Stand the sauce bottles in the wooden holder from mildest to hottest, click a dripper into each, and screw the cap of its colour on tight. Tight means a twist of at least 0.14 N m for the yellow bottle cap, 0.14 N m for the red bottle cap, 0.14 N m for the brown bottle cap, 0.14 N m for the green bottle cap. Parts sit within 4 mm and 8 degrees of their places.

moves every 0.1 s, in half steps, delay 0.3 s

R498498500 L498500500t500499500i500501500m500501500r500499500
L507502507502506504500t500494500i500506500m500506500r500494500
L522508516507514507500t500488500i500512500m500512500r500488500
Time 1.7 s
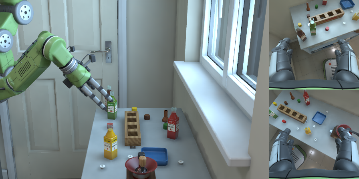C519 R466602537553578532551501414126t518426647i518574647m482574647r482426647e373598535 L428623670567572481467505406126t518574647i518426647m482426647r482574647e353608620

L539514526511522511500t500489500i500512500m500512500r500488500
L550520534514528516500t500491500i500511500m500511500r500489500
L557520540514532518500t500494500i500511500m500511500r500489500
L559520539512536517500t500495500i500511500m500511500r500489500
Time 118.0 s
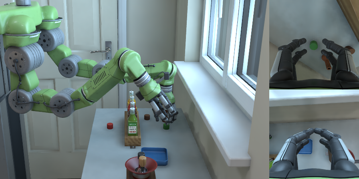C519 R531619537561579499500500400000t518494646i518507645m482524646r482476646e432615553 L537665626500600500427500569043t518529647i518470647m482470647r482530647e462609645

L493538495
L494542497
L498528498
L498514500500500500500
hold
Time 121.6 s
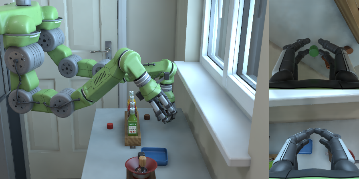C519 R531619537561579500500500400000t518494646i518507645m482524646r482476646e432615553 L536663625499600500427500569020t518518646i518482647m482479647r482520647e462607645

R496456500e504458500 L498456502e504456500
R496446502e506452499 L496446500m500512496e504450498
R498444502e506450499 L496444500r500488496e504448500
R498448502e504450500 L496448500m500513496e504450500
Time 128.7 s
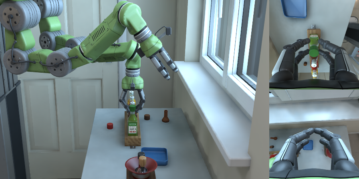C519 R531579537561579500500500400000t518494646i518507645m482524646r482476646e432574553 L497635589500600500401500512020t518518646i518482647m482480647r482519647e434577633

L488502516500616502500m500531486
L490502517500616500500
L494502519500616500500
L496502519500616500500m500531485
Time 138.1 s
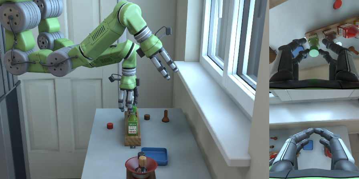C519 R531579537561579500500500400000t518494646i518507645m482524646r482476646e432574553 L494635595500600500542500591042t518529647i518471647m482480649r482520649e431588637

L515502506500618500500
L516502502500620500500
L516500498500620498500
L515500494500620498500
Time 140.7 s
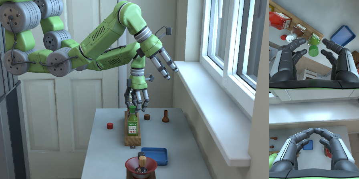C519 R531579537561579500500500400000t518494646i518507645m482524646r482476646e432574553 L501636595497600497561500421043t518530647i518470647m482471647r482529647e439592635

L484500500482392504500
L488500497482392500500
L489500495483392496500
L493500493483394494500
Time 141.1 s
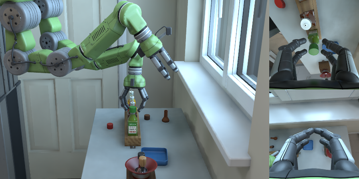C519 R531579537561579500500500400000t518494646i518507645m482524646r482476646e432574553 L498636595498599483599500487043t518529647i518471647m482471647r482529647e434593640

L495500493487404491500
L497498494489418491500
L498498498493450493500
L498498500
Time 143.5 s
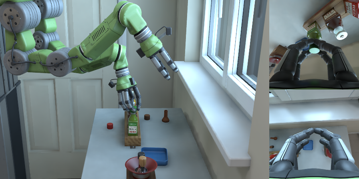C519 R531579537561579500500500400000t518494646i518507645m482524646r482476646e432574553 L497637593527594480559500580000t519505643i518493646m482489648r482513648e418599646

L502500504500570500500t498502504r500486495
L502500502500570500500t497502502
L502500500498572500500t497503499
L502502500498572500500
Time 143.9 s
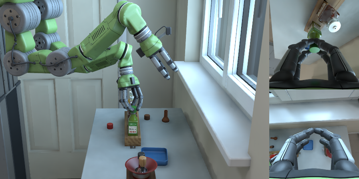C519 R531578537561579500500500400000t518494646i518507645m482524646r482476646e432574553 L498636593516594470588500547000t519505648i518494646m482489648r482513649e422600647

L502502500498570500500
L500500500498570500500
L500500500498572500500
L502500498498572500500
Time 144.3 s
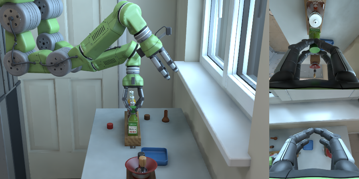C519 R531579537561579499500500400000t518494646i518507645m482524646r482476646e432574553 L498637593499594467600500497000t519506647i518494646m482490648r482513649e429597646

L502500498498572500500t498502500
L502498498498572500500t497504499i500508497m500511495
L500498496500564498500t496505499i500507497m501510495
L500498496500556498500t494508501m501507496r501485494
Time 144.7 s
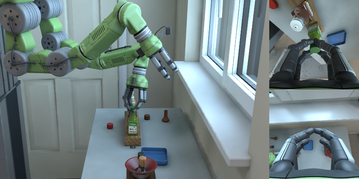C519 R531578537561579499500500400000t518494646i518507645m482524646r482476646e432574553 L498637594482594471586501448000t520505646i518493647m482492647r482513649e438592643

L500496496498542500500t492511504m501503498r501486495
L500494496498528500500t490515507m501502499r501486495
hold
Lt499506505r499480493
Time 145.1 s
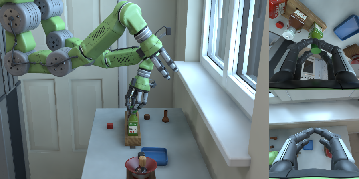C519 R531579537561579499500500400000t518494646i518507645m482524646r482476646e432574553 L498637594471594482556501417000t521502642i518492647m482496646r482514649e445587638

L496496498498502500500t499508506m499505498r499479492
L496498498t499511506m499505498r499479492
Lt497514506m499505497r499480492
Lt498517505i500491499m500490500r500506500
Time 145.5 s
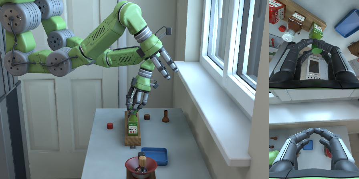C519 R531579537561579500500500400000t518494646i518507645m482524646r482476646e432574553 L498637593470594484549501413000t519502644i518491647m482493647r482518651e447585637

Lt499522503m500491499r500513500
Lt499519501i500490499m500491499r500513500
Lt500516499i500488501m500489500r500512499
Lt500518498i500487500m500486501r500505499
Lt500513500m500488501r500498498
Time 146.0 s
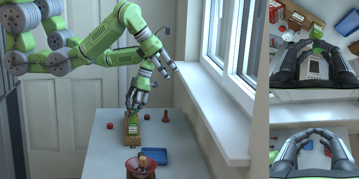C519 R531578537561579499500500400000t518494646i518507645m482524646r482476646e432574553 L498637593470594484549500413007t519509646i518486646m482488646r482526651e447585636

Lt500505501
Li500498500r500495497
Lt499497501m500498500r500498498
L498498502t499498500
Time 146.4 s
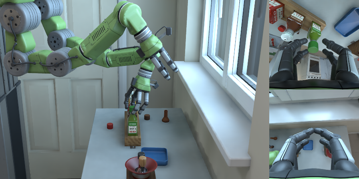C519 R531579537561579500500500400000t518494646i518507645m482524646r482476646e432574553 L498637593470594484548501413043t519532645i518473646m482474647r482534650e447585636

hold
hold
hold
L496498502500468498500
L495498505500434498500r500500499
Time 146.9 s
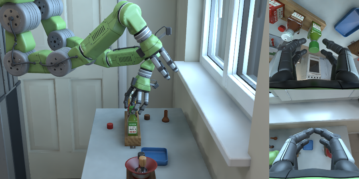C519 R531579537561579500500500400000t518494646i518507645m482524646r482476646e432574553 L498637593470594484549501413043t518530647i518470646m482471647r482529647e447585636

L493498507498410500500
L493498507498402500500
L493498505500408500500
L494498503500422500500
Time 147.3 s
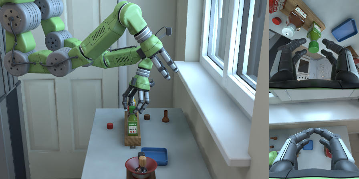C519 R531579537561579500500500400000t518494646i518507645m482524646r482476646e432574553 L498637593477594475573500432043t518530647i518470646m482471647r482529647e444588639

L496500500498452500500
hold
L500498502500498500500
hold
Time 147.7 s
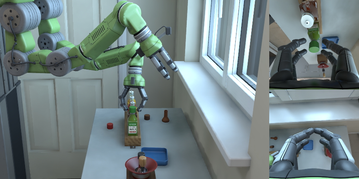C519 R531578537561579500500500400000t518494646i518507645m482524646r482476646e432574553 L498637593494594466598500482043t518530647i518470646m482471647r482529646e432595645

hold
Lt500490500i500508500m500508500r500490500
Lt500481500i500510501m500511501r500490501
Lt500481500i500510501m500511501r500490501
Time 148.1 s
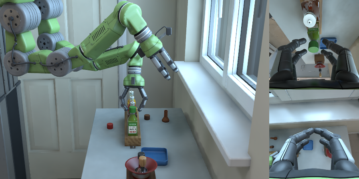C519 R531579537561579500500500400000t518494646i518507645m482524646r482476646e432574553 L498637593497594466600500490043t518530647i518470646m482471647r482529646e431595646

Lt500486499i500511500m500512500r500489500
L498500500i500513499m500514498r500487499
Lt501492498i500513498m500512498r500488498
Lt501490497i500510498m500515496
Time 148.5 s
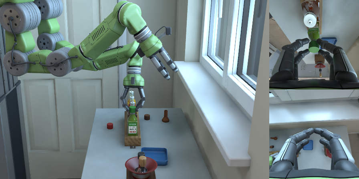C519 R531579537561579500500500400000t518494646i518507645m482524646r482476646e432574553 L498637593497594466600500490016t518511647i518480647m482481648r482519647e431595646

Lt500488496i500515496m500516494r500490497
Lt499488495m500516494r500486495
Lt498492495i499512496m501514494r500483493
Lt497494496m501513495
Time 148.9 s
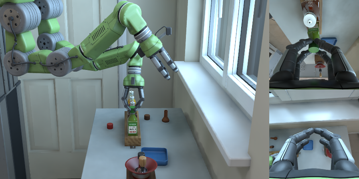C519 R531579537561579500500500400000t518494646i518507645m482524646r482476646e432574553 L498637593497594466599500490001t520505646i518489647m482488648r482512647e431595645

Lt496497496i499510496m501513495
hold
hold
L498498502500514500500t500501501
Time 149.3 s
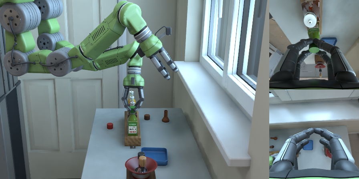C519 R531579537561579500500500400000t518494646i518507645m482524646r482476646e432574553 L498637593497594466599500490000t519504645i518490647m482489648r482511647e431595645

L500498502500530500500t500501503
L500498500500544500500t499501503
L502498500500552500500t498501503m500512495
L502500500498556500500t496503502i500510496m500511496r500482492
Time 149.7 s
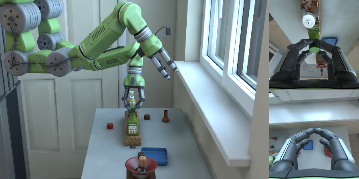C519 R531578537561579500500500400000t518494646i518507645m482524646r482476646e432574553 L498637593494594466599500484000t519506645i518491647m482489648r482511648e432595645

L502498500498556498500t495506501m500509496
L500498500498556498500
L500498498498558500500t497507501
L502496500498554500500t494512503i500511496m500503498
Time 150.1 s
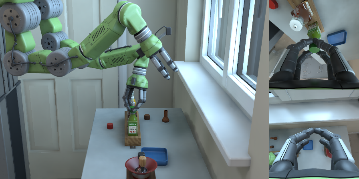C519 R531579537561579500500500400000t518494646i518507645m482524646r482476646e432574553 L498637593482594471586501449000t520502645i518490647m482492647r482511647e438591643

L502496498498548500500t492515504
L500494498498536498500t490521505m501502499
L500494498496524498500t490526507m501500499
L500494496496514498500t489532509m501499500r501481492
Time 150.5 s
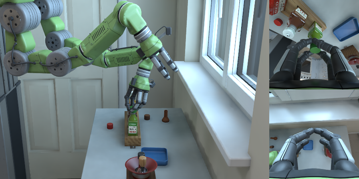C519 R531579537561579499500500400000t518494646i518507645m482524646r482476646e432574553 L498637594472594480561501421000t521501643i518490647m482496646r482511647e445587639

L500492496
hold
Lt498502503m499504499r499472489
Lm499507497r499471488
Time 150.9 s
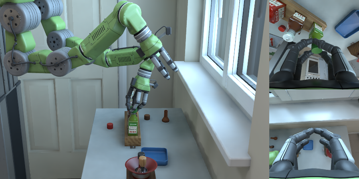C519 R531578537561579499500500400000t518494646i518507645m482524646r482476646e432574553 L498637594471594484550501413000t520504644i518493647m482495646r482518650e447585637

Lt499508504i500496499m500497500r500488496
Lt498521503i500491499m500491500r500514501
Lt497517501i500491499m500491499
Lt497515499i500489500m500491499r500514500
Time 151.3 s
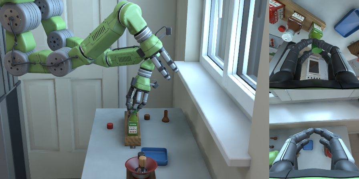C519 R531579537561579500500500400000t518494646i518507645m482524646r482476646e432574553 L498637593471594484549500413000t520502644i518491647m482494647r482516650e447585637

Lt497517499i500487501m500487501r500511499
Lt498521500i500489500m500485502r500506499
Lt501519502i500492500m500486502r500497499
Lt502507503m500492500r500493498
